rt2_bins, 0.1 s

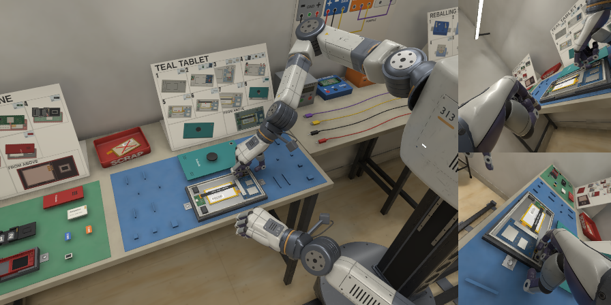R 444 -344 8, 0 0 -100, 100 -1 0, 25, tips 16 19 106, 16 75 108, 6 43 74, -10 40 66, -21 39 60. L 551 -147 54, 34 -54 -77, -41 65 -64, 0, tips 21 -44 80, 18 -48 124, 6 -43 74, -10 -41 66, -22 -39 60. Base. Camera 768 273 772, -28 -67 -69, -92 39 0

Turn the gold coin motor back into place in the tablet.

0 128 128 128 128 128 128 190 128 128 128 128 128 128 128 128 128 128 128 128 128 128 128 128 128 128 128 128 128 255 128 128 128 128 128 128 128 128 128 128 128 128 128 128 128 128 128 128
